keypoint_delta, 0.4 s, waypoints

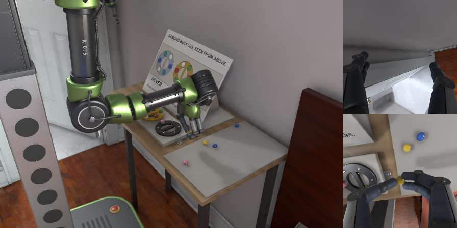R 57 693 943, 1 100 -2, 52 -2 -85, 9, tips 0 -14 129, 12 12 130, -12 12 131. L -302 490 1813, 9 66 75, 16 73 -66, 126, tips 0 75 145, 12 -74 147, -12 -74 147. Base. Camera 749, 0 54 84, 100 1 0

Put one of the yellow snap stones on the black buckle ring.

R457501595498499497501499510t500502499i500499500m500498499 L500500500500500500500500500 B500500500
